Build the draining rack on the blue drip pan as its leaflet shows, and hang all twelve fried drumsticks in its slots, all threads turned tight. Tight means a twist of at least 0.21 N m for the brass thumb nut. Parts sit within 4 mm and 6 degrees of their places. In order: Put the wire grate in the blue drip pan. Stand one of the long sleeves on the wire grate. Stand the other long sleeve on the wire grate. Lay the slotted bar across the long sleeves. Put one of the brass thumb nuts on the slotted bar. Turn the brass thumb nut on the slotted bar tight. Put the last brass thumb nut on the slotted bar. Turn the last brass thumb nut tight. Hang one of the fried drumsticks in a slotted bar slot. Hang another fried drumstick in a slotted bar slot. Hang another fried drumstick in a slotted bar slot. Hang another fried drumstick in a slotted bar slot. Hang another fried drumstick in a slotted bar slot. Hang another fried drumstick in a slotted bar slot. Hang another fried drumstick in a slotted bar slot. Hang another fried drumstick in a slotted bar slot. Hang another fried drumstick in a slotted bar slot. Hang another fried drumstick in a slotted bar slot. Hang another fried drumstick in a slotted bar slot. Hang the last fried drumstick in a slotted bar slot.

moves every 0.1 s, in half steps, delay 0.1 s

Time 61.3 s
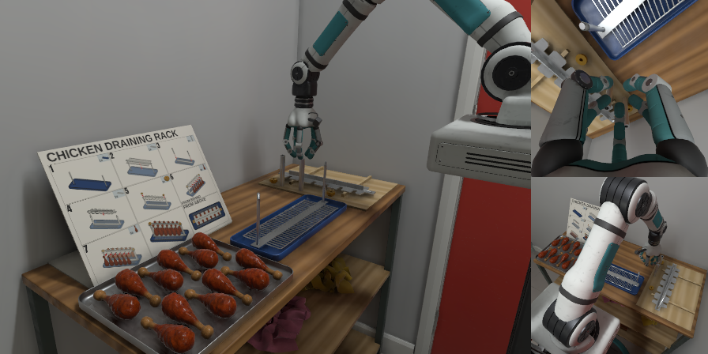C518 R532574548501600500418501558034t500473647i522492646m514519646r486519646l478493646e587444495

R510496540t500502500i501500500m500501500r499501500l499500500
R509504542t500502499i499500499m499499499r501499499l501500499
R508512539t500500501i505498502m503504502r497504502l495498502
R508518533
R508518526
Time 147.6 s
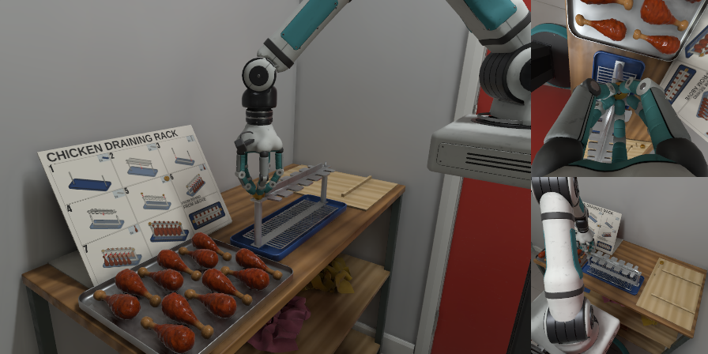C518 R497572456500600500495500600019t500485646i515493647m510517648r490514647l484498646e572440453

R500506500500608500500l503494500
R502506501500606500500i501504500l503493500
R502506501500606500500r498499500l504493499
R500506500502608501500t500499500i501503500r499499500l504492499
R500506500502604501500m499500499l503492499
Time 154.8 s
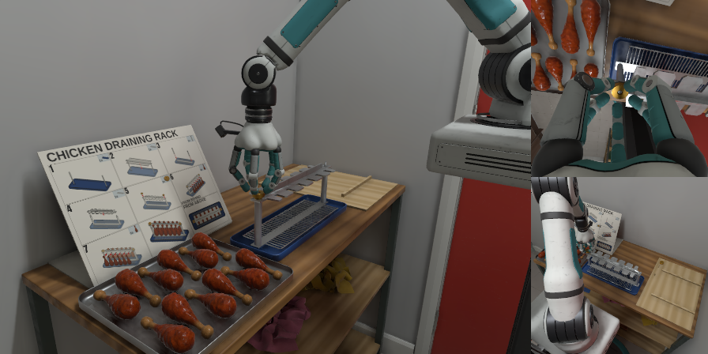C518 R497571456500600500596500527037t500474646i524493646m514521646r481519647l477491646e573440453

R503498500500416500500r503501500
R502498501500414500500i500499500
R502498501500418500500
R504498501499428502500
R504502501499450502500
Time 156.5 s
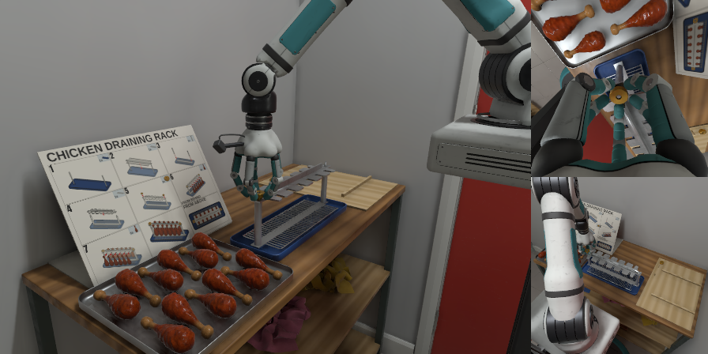C518 R497575456500600500537500593028t500478647i521493647m513518647r486518647l479493647e571441453

R503498500502514501500t500500499i495502500m497495500r504496500l499500500
R502498501500528500500t500504499i495501498m497496498r503497498l505502498
R503500502500534500500t500509495i488504493m493491493r507490493l514504493
R503500500499534502500t500512494i486505491m491489491r509487491l518504491
R503498500499534502500i486506491m490490491l519503490
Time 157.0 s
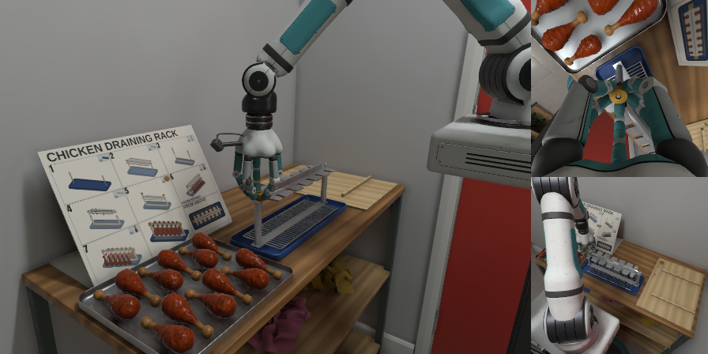C518 R497575456500600500555500584023t500479647i519493647m512514646r489516646l480495647e571441453

R502496501500534500500t500512494i484507491m487488491r507485491l520501490
R502496501500536500500t500514493i482508489m485488489r507483490l522500488
R502496501500534500500t500515492i482509488m484487489r507482489l523500487
R502496501500520500500l523499487
Rm484488489l523499488
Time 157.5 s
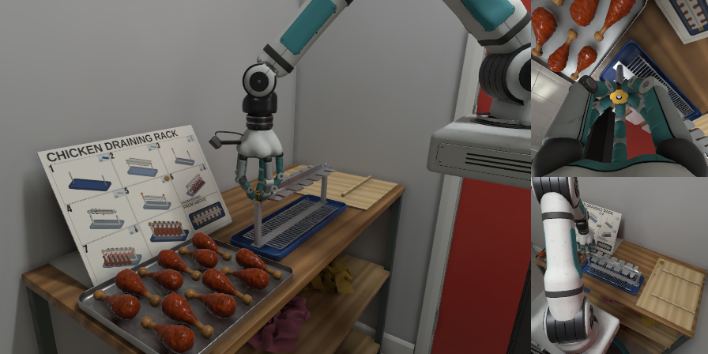C518 R497575456500600500577500563022t500480646i519494646m512514646r489516646l481496646e571442453

R502496501502502501500
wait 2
Rt500511494i486505492m489490492r507487492l517501491
Rt500504499i495502498m496497498r502495498l506500498
Rt500499500i501500500m500501500r500501500l500499500
hold
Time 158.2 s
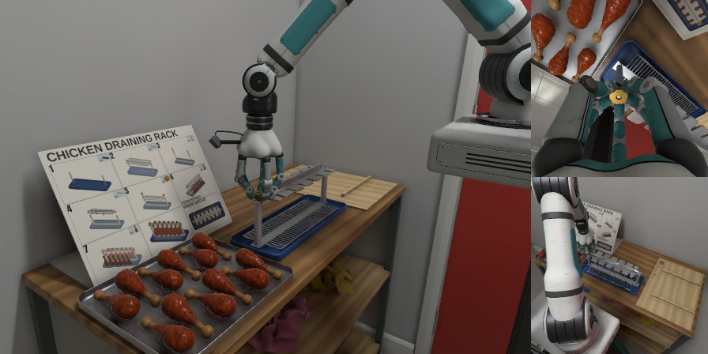C518 R497575456500600500578500562025t500479647i520494646m512515646r488517647l479495647e571441453

Rt500499499m500501499r500500499l500500499
Ri501500499m500501499r500500499l500499499
Rt500498499i502499499m501502499r499501499l499499499
Rt500498500i502499500m501501500
hold
Rt500500501l500499500
hold
Rt500501500
hold
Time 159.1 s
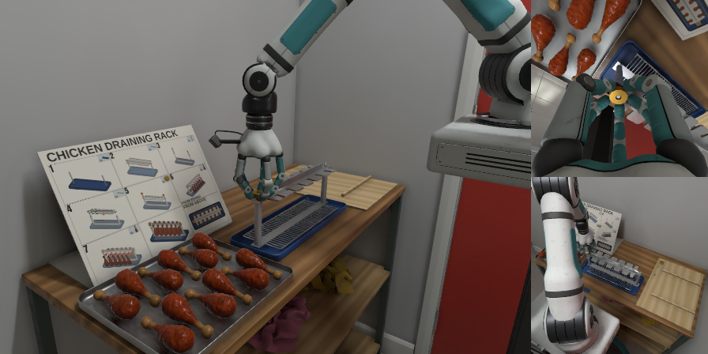C518 R497575456500600500578500562029t500477647i522493646m513517646r487518646l477494646e571441453

R503498500500496500500t500499499m501501500l499500500
R503498500500474500500t500499500
R503498500500450500500r499501500
R504498501500434500500i501500500m501501500l499499500
R504498501500432500500
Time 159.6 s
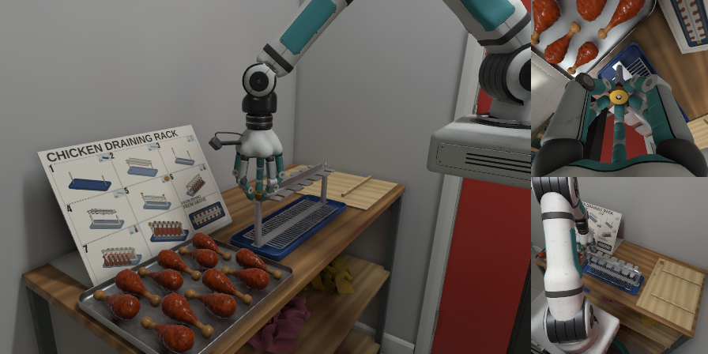C518 R497575456500600500554500584031t500476646i522493646m514518646r486519646l476494646e571441453

R502498501500456500500t500499500i501499500m500501500l500499500
Rm500501501r499501501
hold
Rr500502501
Rt500501500m499499500r501500500l501500500
Rt500504500i497501501m497496500r504497500l504501500
hold
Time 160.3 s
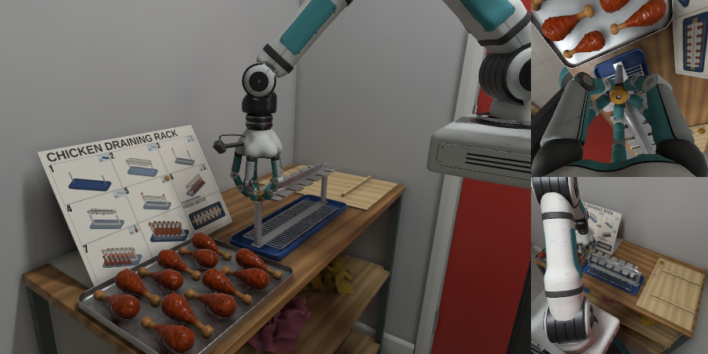C518 R497575456500600500537500593033t500475646i523492646m514519647r485519646l476493646e571441453

Rt500504500i496501500m497496500r504497500l505501500
Rt500499500i495502500m497496500r504496500l505501500
Rt500501499i498501499m498498499r502499499l502500499
Rt500507496i492503495m494492494r506493495l509502495
Rt500514493i485505490m490486489r510487490l516505490
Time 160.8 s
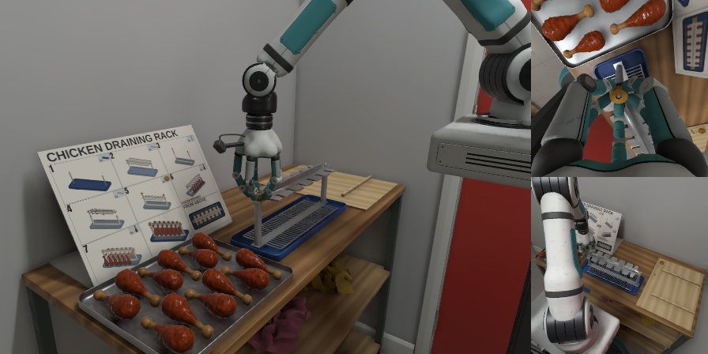C518 R497575456500600500537500593026t500477646i519494646m512516647r487516647l480493647e571441453

Rt500512495i486505492m491488491r509489492l514505492
Ri487504493
R503496500499502502500m492488493
R503496500499514502500t500510495
R503496500500528500500
R502496501500534500500
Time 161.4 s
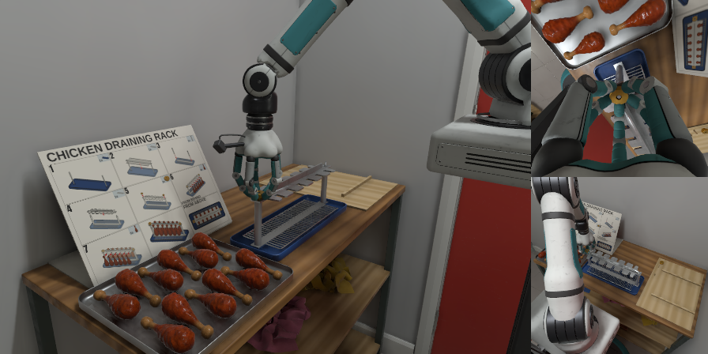C518 R497575456500600500546500589024t500479646i518493646m512515646r489516646l480495646e571441453

R502496501500534500500t500511495i487506493m490487492r506487493l514503493
R503496500500534500500t500512494i485508491m488487490r506484491l517502491
R503496500500534500500t500513493i484510490m486487489r507482490l520501490
R503496500500534500500t500514493i484512490m485487489r506480489l521499489
R503496500500534500500m484488489r505479489l521498489
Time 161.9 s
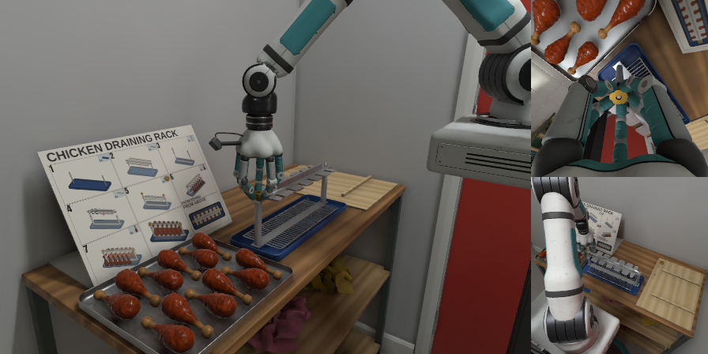C518 R497575456500600500570500572023t500480646i516490645m514512645r492518646l480498645e571442453

R503496500500522500500i485514490m483488489r504479489l521497489
hold
R503496500
Ri485514489r505479488l522498488
Rt500510495i489511493m489490492r506486492l517499492
Rt500504499i496504498m496497498r501494498l506500498
Rt500499500i500499500m500501500r500501500l499500500
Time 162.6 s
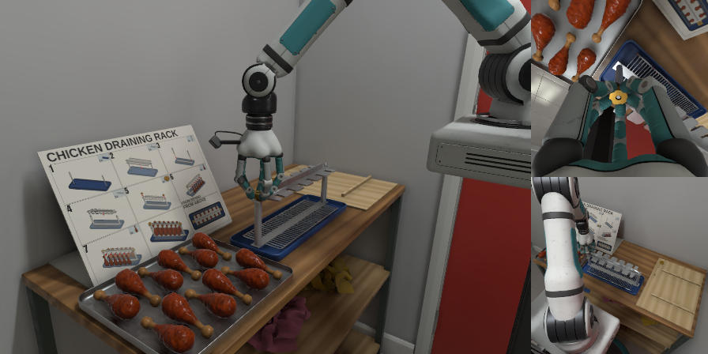C518 R497575456500600500578500563024t500479647i517492646m513514646r490517646l479496646e571442453

Ri501500500
Rt500499499m500500499r499500499
Rt500499499i501500499m500500499r499500499l500499499
Rt500498499i501500499m500501499r498500499l499499499
Rt500499500i501500499
Ri501500500l499499500
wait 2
Ri501500500m501501500r500501500
R502496501
R502494501t500499500i501500500
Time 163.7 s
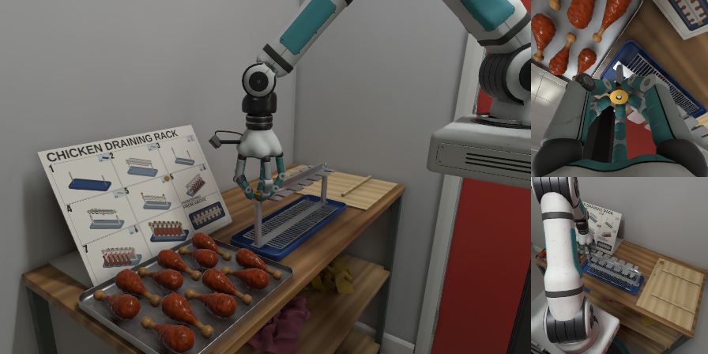C518 R497575456500600500578500562030t500477646i520491645m514517645r488520645l477495646e571441453

R504490501i502501501m501502501r498501501l499499501
R504486501502486501500i503501501m500503501l499498501
R503480500502462501500t500499501i503501501l499498501
R503480500500438500500r499500501
R503488500500416500500r499500500l499499500
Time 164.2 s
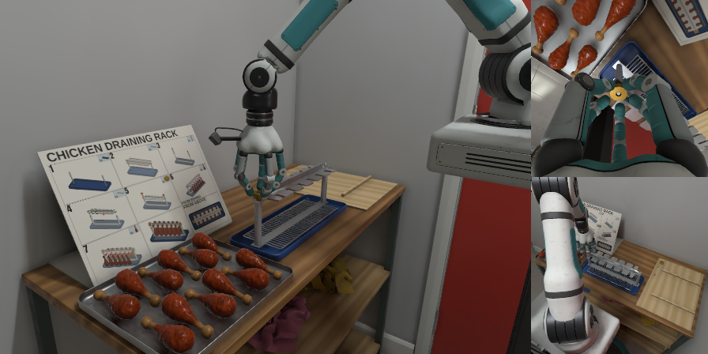C518 R497571456500600500559500581033t500475647i523492646m514520646r486520646l477493646e573440453

R502496501500402500500r499500500
R503500500500398500500
R504498501500398500500
R504498501500398500500
R502498501500398500500
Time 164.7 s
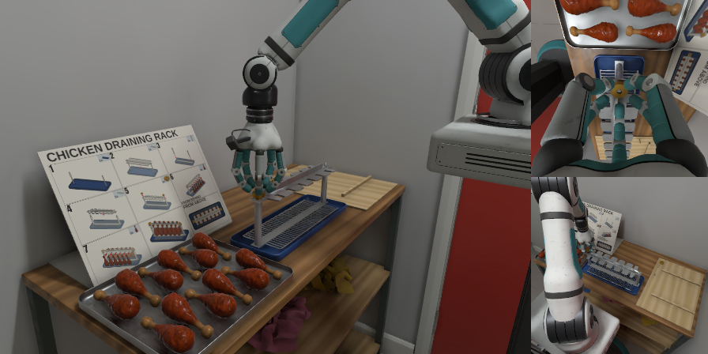C518 R497571456499600500468500595034t500475647i523492646m514520646r485520646l476493646e573439453

R502498501500398500500
R503498500500398500500
R503498500500400500500
R503498500500400500500
R504496501500398500500
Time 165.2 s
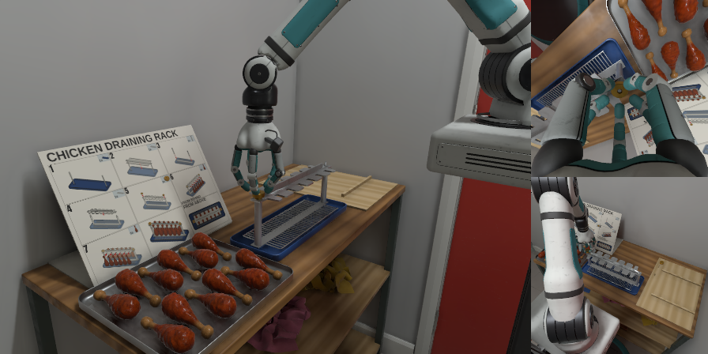C518 R497571456500600500407500537034t500475647i523492646m514520646r485520646l476493646e573440453

R503496502500398500500
R502498501500398500500
R503498500502398501500
R503498500502398501500
R503498500500398500500
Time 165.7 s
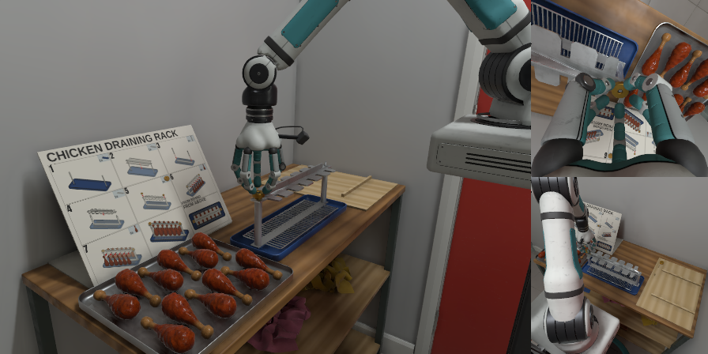C518 R497571456499600500417500444034t500475647i523492646m514520646r485520646l476493646e573439453

R503498500500398500500
R502498501500398500500
R503496500500398500500
R503498500500398500500
R503498500502398501500
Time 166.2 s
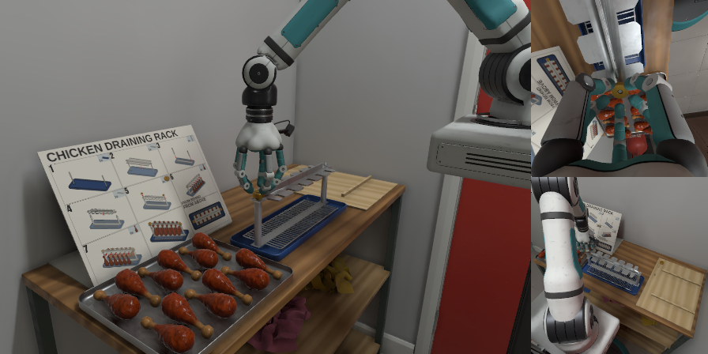C518 R497571456500600500499500400034t500475647i523492646m514520646r485520646l476493646e573440453

R502498501502398501500
R503496500500398500500
R504498501500398500500
R503498502500404500500
R502496501500414500500
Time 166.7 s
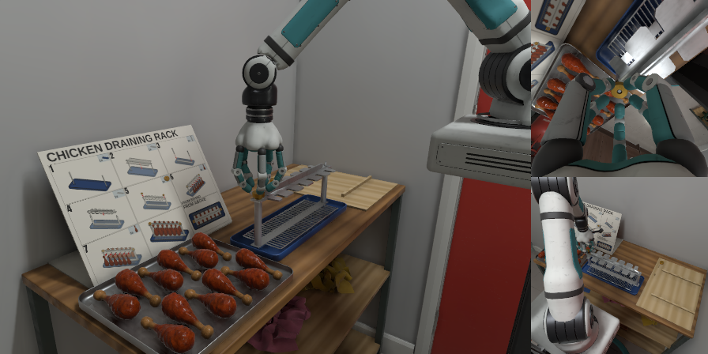C518 R497571456500600500582500443034t500475647i523492646m514520646r485520646l476493646e573440453

R503498500500434500500
R503498500500466500500
hold
hold
R503496500499500502500t500502500i500501500m500499500r500499500l501500500
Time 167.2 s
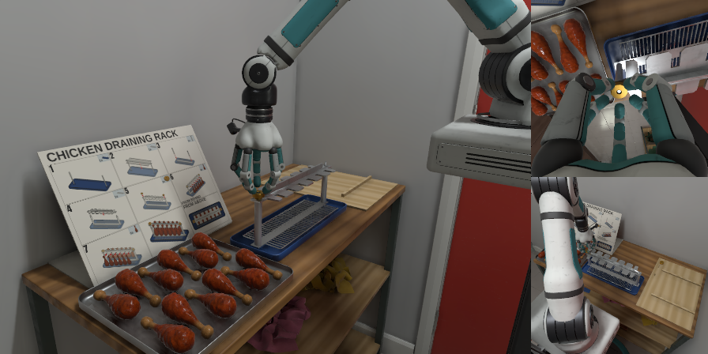C518 R497571456500600500598500478034t500475647i523492646m514520646r485520646l476493646e573440453

Rt500505500i496502500m498497500r502497500l504501500
Rt500506500m497496500r503496500
R503502500t500506500i496502500l504501500
R503510500i495502500m497496500r503496500l505501500
R503518500500504500500r503496500
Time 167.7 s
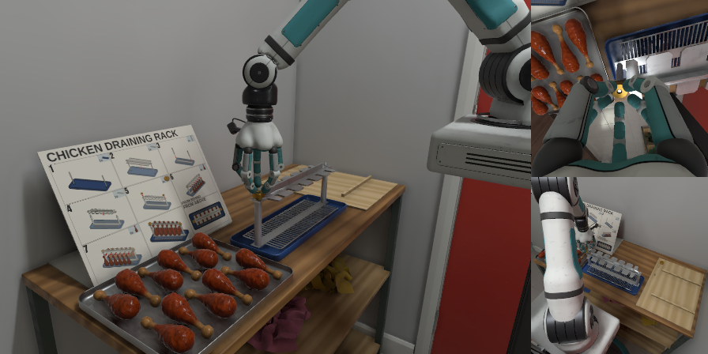C518 R497572456500600500598500479024t500482647i520494647m512516646r488517647l480494646e573440453

R503512500500526500500t500503499i497501499m498498499r502498499l502501499
R504504501500552500500t500506497i493502496m495494496r504494496l507502496
R504506501500578500500
R504506501500596500500
R503506500500604500500i495503497m494496496r502494497
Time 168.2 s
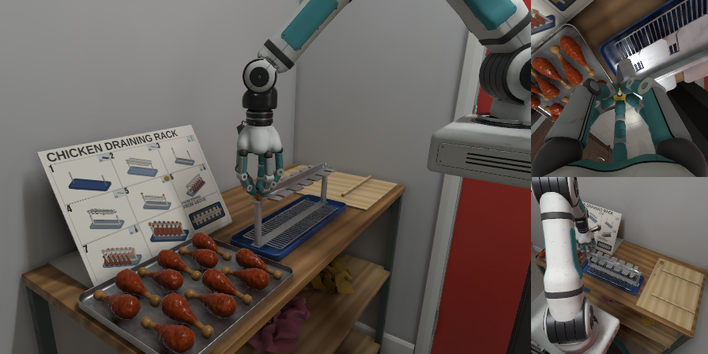C518 R497573456499600500578501438016t500487645i514494645m513512646r492515645l484496645e572440453

R503506500498606499500t500504498i494504497m492495496r502492496l506501497
R503506500498606499500t500505498i493505496m490495496r502490496l507501497
R503506500500608500500t500505497i492507495m490495495r502488495l509500495
R503506500500608500500t500506497i491509494m489494494l511499495
R504506498498608499500t500507496i490510493m486494493r503488494l511500494
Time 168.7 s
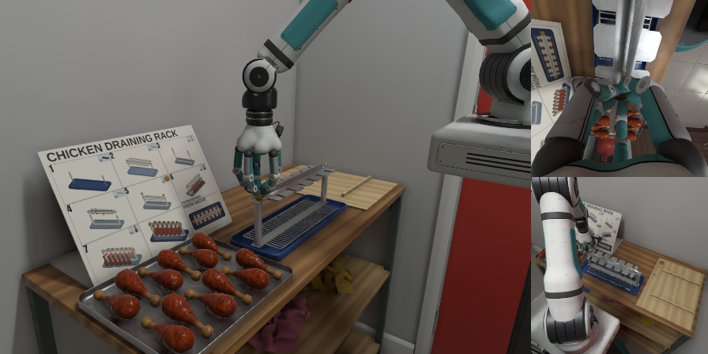C518 R497573456500600500492500400017t500487645i513488645m517509645r495517645l484498644e572441453

R504506498498608499500i490512493m484494493r503486493l511501494
R504506498500608500500
R501506498499608502500
R501504498499608502500
R501504498499608502500
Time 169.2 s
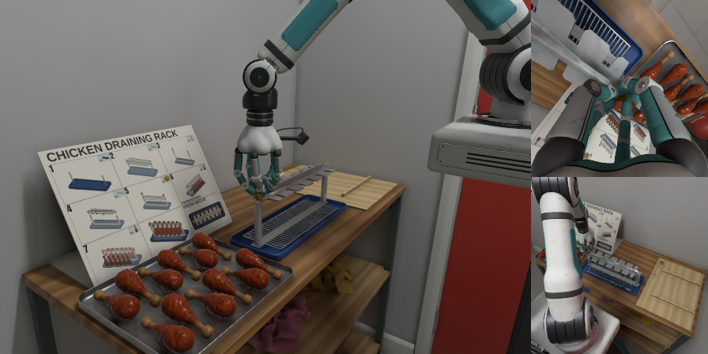C518 R498573456500600500412500452018t500488644i512489644m519503643r501520644l483503644e572441453

R500504497499608502500
R497504498499610502500i492510494m483502495r494483495l512492495
R496504499499610502500t500505498m484504497r492483496
R496504502499610504500i493510495m485505498l513488496
R497504500499608504500
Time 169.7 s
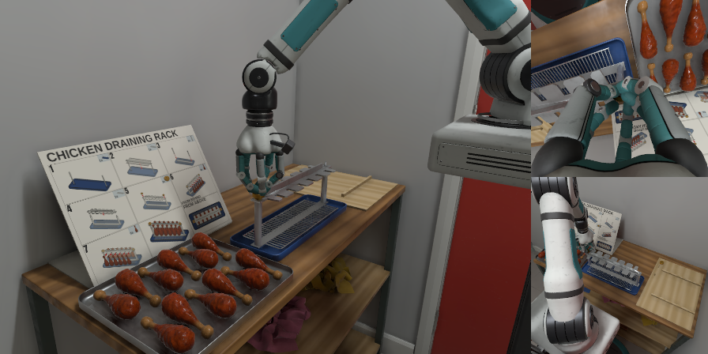C518 R498573456501600500412501547003t500489643i512488644m506501639r498511642l485504643e572441453

R493504500500608503500m497503501r500494498
R490504503500608503500t500504498i493511495m498503501r500495498l505500497
R489504504500608503500t500502499i495511496m499504502r499496499l504500498
R489504504500608503500i496512497m499505502r499497499l503499499
R492504507500608503500t500502499
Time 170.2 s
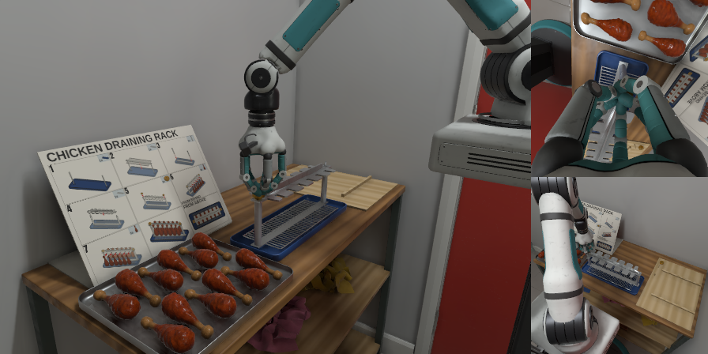C518 R499573455501600500491501600002t500489643i512487644m506502639r496510642l489498642e572441453

R494504508500606503500i495510497r499497499
R496504509502606501500
R498504509502608501500
R500504510502608501500i495510496
R503504510500598500500t500502499m499503501l503500498
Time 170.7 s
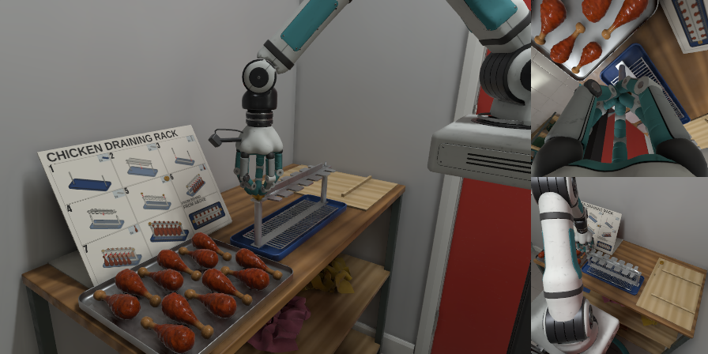C518 R497573454499600499579501562004t500489643i512487645m506504640r494510642l488497643e572441453

R506504509501586498500i496510497r500497500
R507504508501558498500
R508504506501524498500r501497499
hold
R508506506
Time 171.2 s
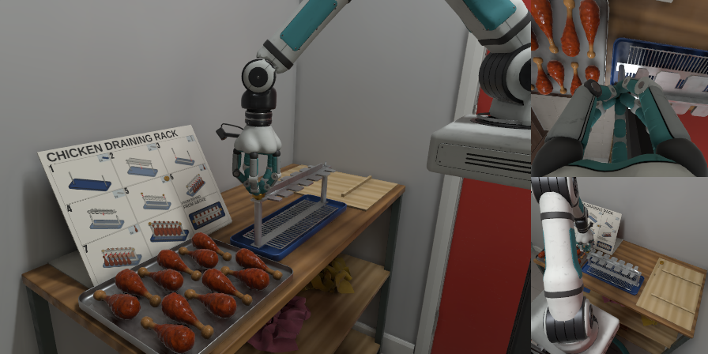C518 R496573455499600499599501514004t500489644i512489645m506505641r494509642l487497644e572441453

Ri494505496
R510504507t500499500i497505497m500504502r499500500l502500499
Rt500493502i503503500m504509504r495505502l496498501
Rt500488503i509501502m507514505r492510504l491496503
Rt500487503i510500502m508513505r492511505l490496503
Rt500487503i509502502m508513505r492512505l490497503
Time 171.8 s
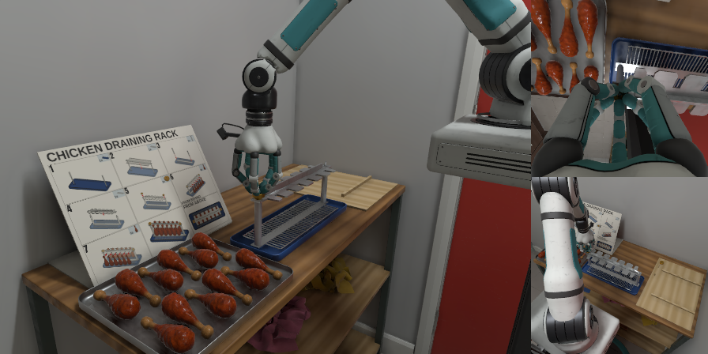C518 R497573456499600499599501513018t500479646i519490646m509512643r490512643l480494646e572440453

R506504499t500494501m509513505r492513505l496498501
Rt500499500m509513505r492513505l499500500
Ri501501500m507510504r491513505
R507502500m505506503r491513506
R507498500r497504502
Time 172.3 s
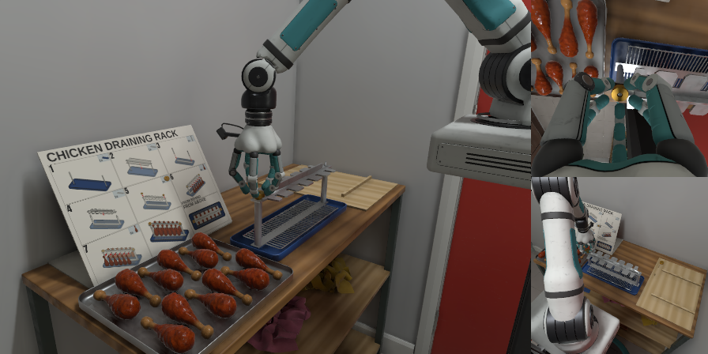C518 R497573456500600500599500513038t500475647i524492647m514519645r481526649l476492647e572441453

R506492502500482500500m505507504r502496499
R506488502500458500500r504494498
R504488501500430500500m504506503
R503494500500410500500m502503501
R503498500499400502500m498497499
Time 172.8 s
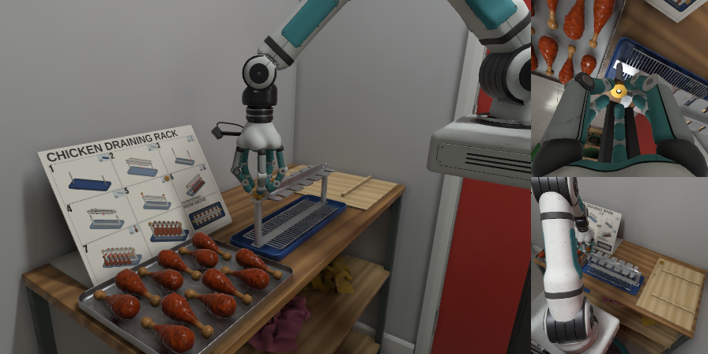C518 R497571456500600500581500559039t500475647i524492647m518525649r485521647l476492647e573440453

R503498500499396502500m497495498
R502496501500396500500m497496498
R502498501502396501500
R503498500500396500500
R503498500500396500500m499499500
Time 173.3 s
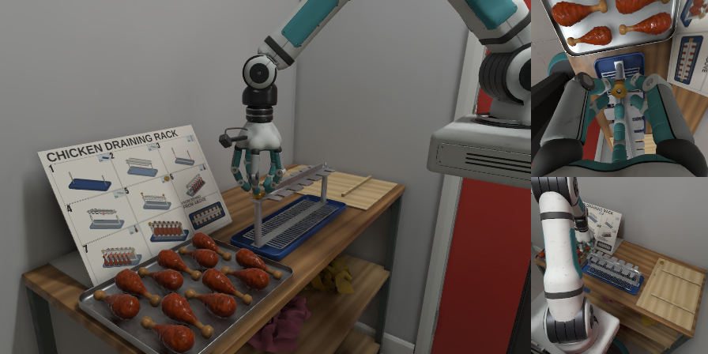C518 R497571456500600500486500599036t500475647i524492647m515521647r485521647l476492647e573439453

R503498500500396500500
R504498501500396500500
R502498501500396500500
R502498501500396500500
R503498500500396500500
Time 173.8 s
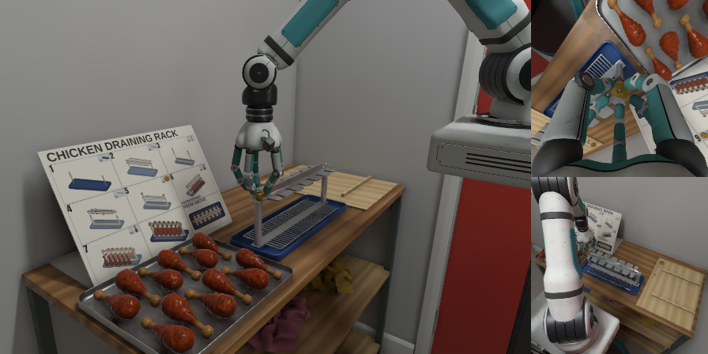C518 R497571456500600500409500542035t500475647i524492647m515520647r485521647l476492647e573440453

R503498500500396500500
R503498500500396500500
R503498500500396500500
R503498502500396500500
R503496502500396500500
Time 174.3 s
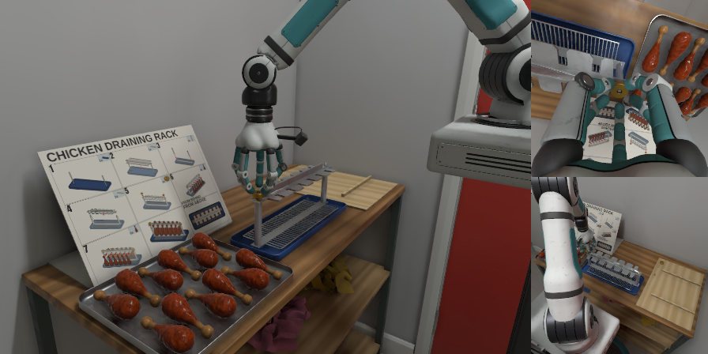C518 R497571456500600500410500456035t500475647i524492647m515520647r485521647l476492647e573440453

R503496500499396502500
R503498500499396502500
R503498500502396501500
R502498501502396501500
R503498500500396500500
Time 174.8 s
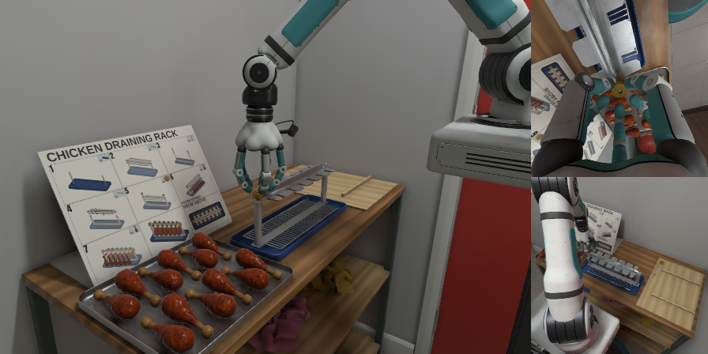C518 R497571456500600500487500401035t500475647i524492647m515520647r485521647l476492647e573439453

R504498501500396500500
R503498500500396500500
R502498501500396500500
R503498500502396501500
R504498501502402501500
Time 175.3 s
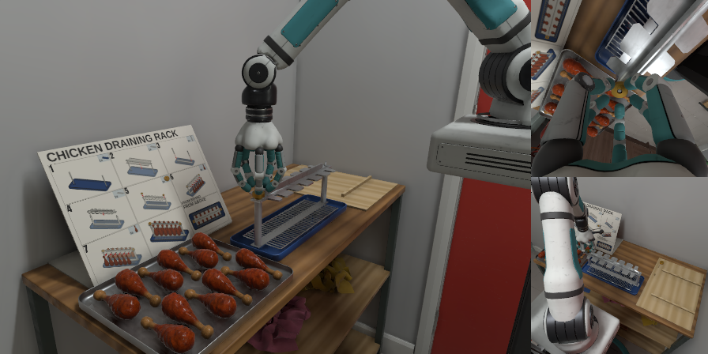C518 R497571456500600500576500435035t500475647i524492647m515520647r485521647l476492647e573440453

R503496500500412500500
R502498501500436500500
R502498501499470502500
R504498501499492502500
hold
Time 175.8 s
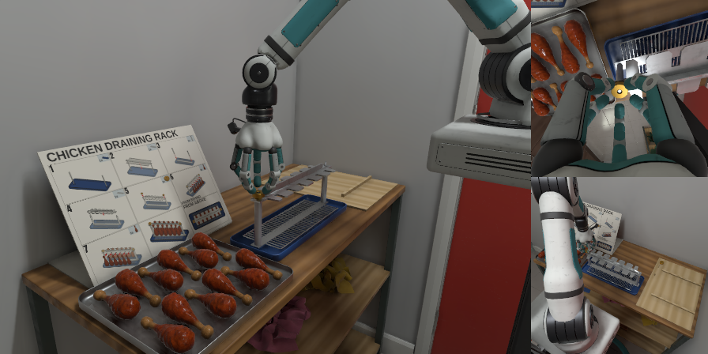C518 R497571456499600500597501477035t500475647i524492647m515520647r485521647l476492647e573439453

hold
Rt500503500i497501500m498497500r502497500l503501500
R503496500t500505500i495502500m497496500r503496500l505501500
R503498500501500498500t500505500i495502500m497495500r503496500
R503502500t500505500i494502500m496495500r503495500l505501500
R503512500t500501499i498500499m499499499r501499499l501501499
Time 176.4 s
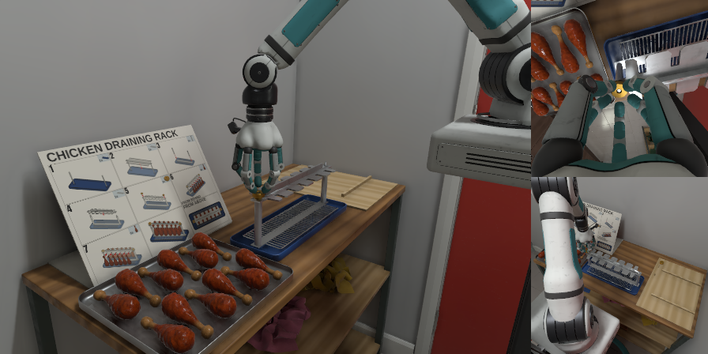C518 R497571456500600500597500477025t500480647i519494647m512516647r488517647l480493647e573440453

R503518500499504502500t500507497i490503495m494492495r506491495l510503495
R502512501499526502500t500501500i498500500m499499500r501498500l501501500
R503504500500552500500t500502499i495501498m497495498r503496498l505501498
R503506500500576500500t500502499i493503497m496495497r504495497l506501497
R503506500500596500500l507500497
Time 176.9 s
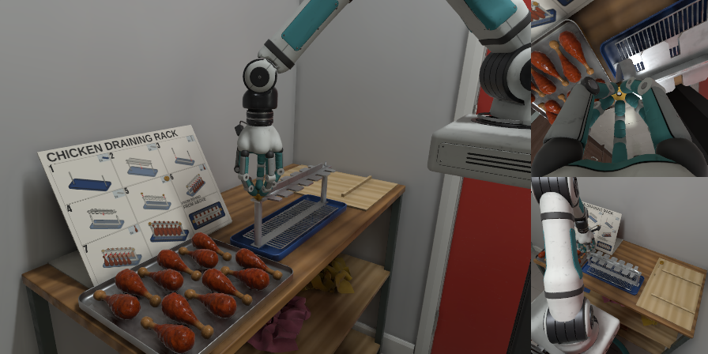C518 R497573456500600500583500445018t500484645i515493646m512511646r491515645l483497645e572440453

R503506500500604500500t500503499i494504497m493496496r502494497l507499497
R500506500500606500500i494506497m492496497r502492497l508499497
R502506501500608500500t500503499i493508496m492496496r501490496l510498496
R502506501500608500500t500503498i492509494m490495495r501489495l511498495
R502508501499606502500t500505497i492510494m488494494r502488494l513497494
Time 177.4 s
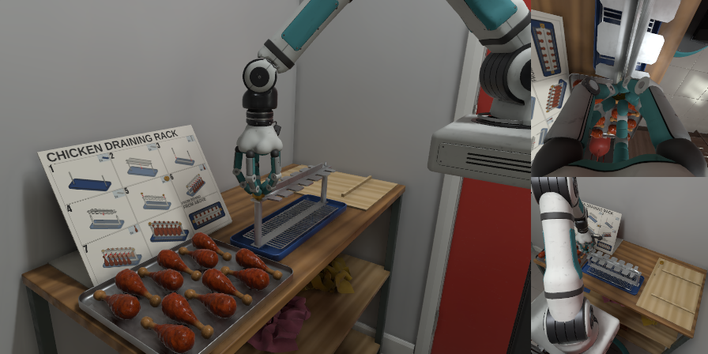C518 R497573456500600501491501400017t500485644i513489645m516507645r496517645l482502644e572441453

R502506501499606502500i491509494m486495494r502487494l514497494
R502506501500608500500t500506497i489510493m484496493r501485493
R500504500498608499500m483497493r499483493l516495493
R500504500499608502500t500506497i488512492m482498493r497482493l517493493
R499504502499610502500t500507496i488512492m482499493r496481493l519491492
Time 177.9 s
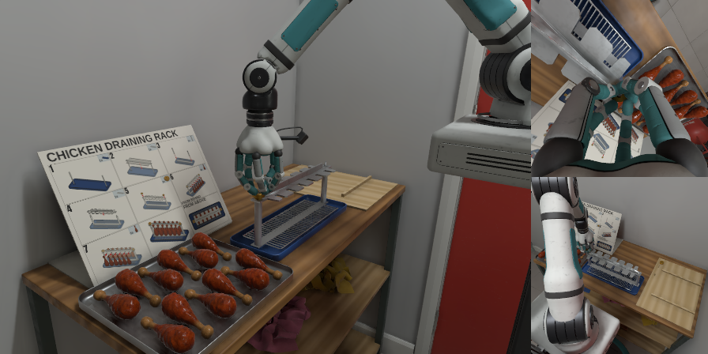C518 R498573456500600501417501444017t500487643i511489644m517499641r506518642l483510643e572441453

R499502502499610502500i487512491m482500493r495481493l519488492
R499504502499608502500t500508496i486513490m481497492l519487492
R497502500500608503500t500508496i485513489r499496499l519485492
R496502499500608503500l518487492
R493500500500608503500t500506497i487514490m482501494r498498500l517486493
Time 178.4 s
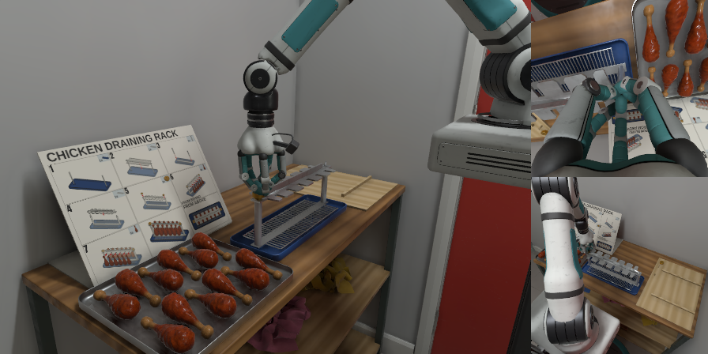C518 R498573456501600500408501539001t500488642i511487644m512498640r501502637l485512641e572441453

R497502500500608503500t500506497i487514491m487500496r499499500l516487494
R493502500500608503500t500505497i488514491m489501496l514492493
R492502501500608503500i489514492m489501497r499500501
R492502504500608503500t500493505i506508503m499515507r490511510l496492504
R491502506500608503500t500494503i504509501m497512505r491509508l498495502
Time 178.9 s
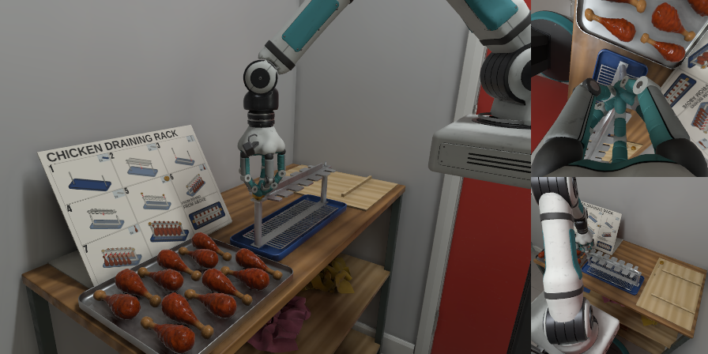C518 R498573455501600500482500598001t500489643i512488645m510501641r499504639l487499644e572441453

R495504506500608503500t500499501i496510497m494504500r497503503l506498498
R501506506502606501500t500506497i488511492m492495495r505493495l514502493
R503506502502606501500t500507497i489508493m493494496r505493496l515501493
R502506504500606500500i490510494m494496497r504494497l515498494
R504506505500606500500t500502499i493510496m495500499r501498499l511496496
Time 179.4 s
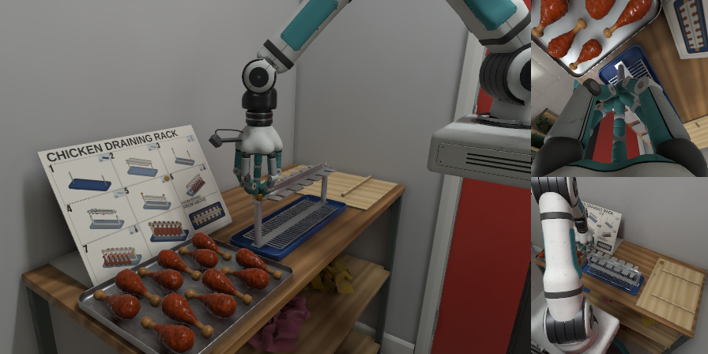C518 R497573455500600499579501561001t500488644i511488645m508502642r497505641l486501644e572441453

R507506508500598500500t500500499i496510497m496503500r499501501l507497498
R508506509501586498500t500499501i498510499m498505502r498502502l505497499
R508504509501558498500t500499501i498509499m497505502r498502502l505497499
R506506505501526498500t500496503i503503501m503509504r495507504l499496501
Ri503504501l499495502
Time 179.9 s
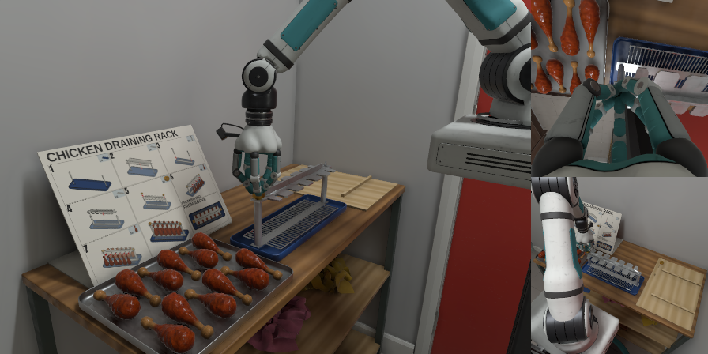C518 R497573455499600499599501513005t500487645i513488646m508505643r495507643l484500645e572441453

Ri503505501m502508504l499495502
Rt500497502i503506501m502509504r495507504l500494501
R508500503t500493501i507506500m505513504r493511504l496494500
R509490502t500488501i511504500m509518504r489516504l492493500
R507488500500486500500t500487500i510500500m511520504r488518504l491496500
